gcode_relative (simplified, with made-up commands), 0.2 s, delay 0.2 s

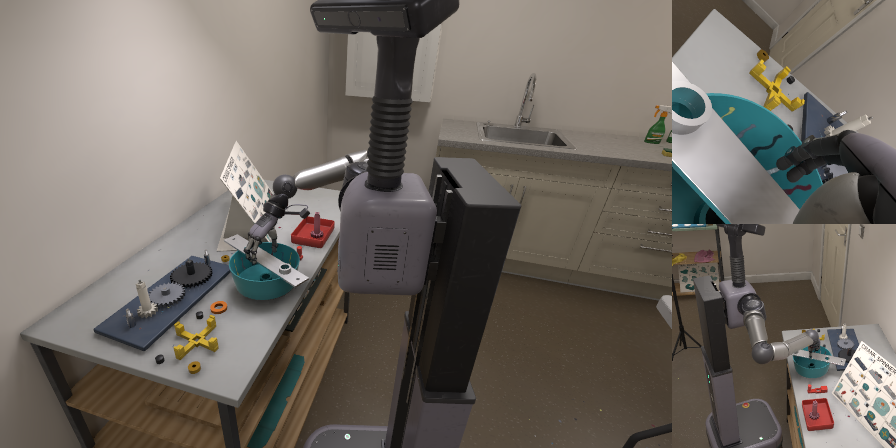R 335 -259 109, 0 0 -100, 66 75 0, 64, tips 12 1 104, 20 78 105, 5 78 105, -8 34 55. Base. Camera 136 623 688, 0 -88 -47, -100 -1 3

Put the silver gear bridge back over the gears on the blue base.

G91 G1 X0.0 Y0.0 Z0.0 A0.0 B0.0 C0.0 S58.5
M100 (thumb) -0.1 3.9 0.0
M100 (index) 0.0 -6.2 0.0
M100 (middle) 0.0 -4.2 0.0
